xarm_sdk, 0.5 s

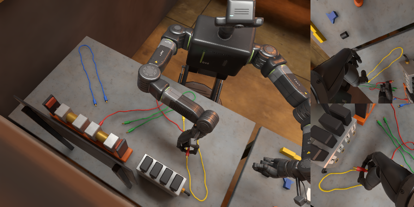R 581 -20 937, 43 37 -82, -15 -87 -47, 2, tips 18 34 106, 20 58 107, 6 45 62, -10 43 56, -22 42 50. L 587 230 1022, -9 -89 -45, 10 -46 88, 15, tips 17 -26 107, 17 -68 108, 6 -43 74, -10 -40 66, -22 -39 60. Base. Camera 863 -120 1943, -43 -10 -90, -27 96 2
right.set_servo_cartesian([580.9, -20.0, 937.4, -150.5, -18.9, -19.9])
right.set_gripper_position(21)
right.move_thumb(17.6, 34.2, 105.6)
right.move_index(19.6, 57.9, 107.2)
right.move_middle(6.5, 45.3, 62.4)
right.move_ring(-10.3, 43.1, 56.0)
right.move_little(-22.0, 41.8, 50.4)
left.set_servo_cartesian([587.1, 230.4, 1021.5, 117.1, 7.5, -2.0])
left.set_gripper_position(130)
left.move_thumb(16.9, -26.0, 106.6)
left.move_index(17.0, -68.3, 108.1)
left.move_middle(6.0, -43.1, 73.9)
left.move_ring(-9.9, -40.1, 65.8)
left.move_little(-21.6, -39.3, 59.5)
base.move(0.0, 0.0, 0.0)

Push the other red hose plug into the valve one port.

right.set_servo_cartesian([616.3, -10.2, 903.1, -145.4, -17.1, -30.2])
right.set_gripper_position(0)
right.move_thumb(19.5, 44.2, 100.0)
right.move_index(20.5, 47.6, 102.0)
right.move_middle(6.5, 44.6, 62.2)
right.move_ring(-10.6, 42.6, 55.6)
right.move_little(-21.6, 41.8, 50.3)
left.move_thumb(17.0, -25.5, 105.9)
left.move_index(16.6, -67.6, 107.4)
left.move_middle(6.0, -43.2, 74.0)
left.move_little(-21.5, -39.4, 59.1)
base.move(0.1, 0.0, 0.0)
